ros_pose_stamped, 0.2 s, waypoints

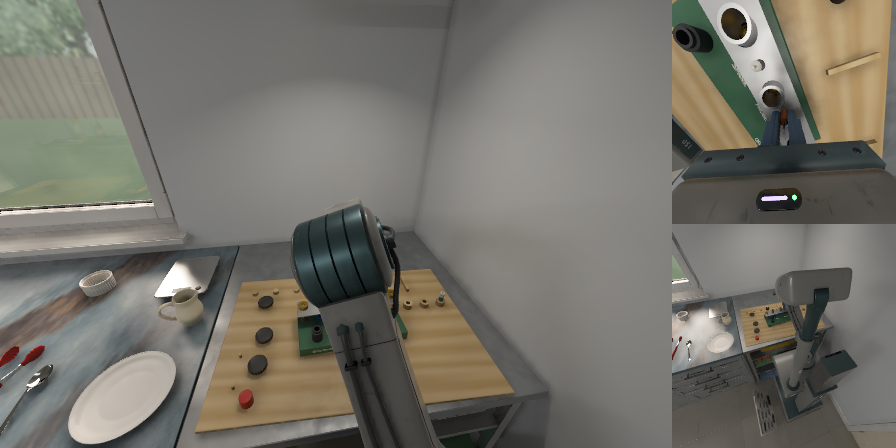R 541 -12 1003, 1 -1 -100, 96 -28 1, 11. Base. Camera 14 137 1539, 87 -13 -48, -14 -99 0
pose: {position: {x: 0.5406, y: -0.0119, z: 1.0031}, orientation: {x: 0.800, y: 0.600, z: 0.000, w: 0.005}}
gripper: {position: 0.0107}
base: {forward: 0.0000, left: 0.0000, turn_left: 0.000}

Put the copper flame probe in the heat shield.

pose: {position: {x: 0.5408, y: -0.0117, z: 1.0028}, orientation: {x: 0.800, y: 0.600, z: 0.000, w: 0.005}}
gripper: {position: 0.0245}
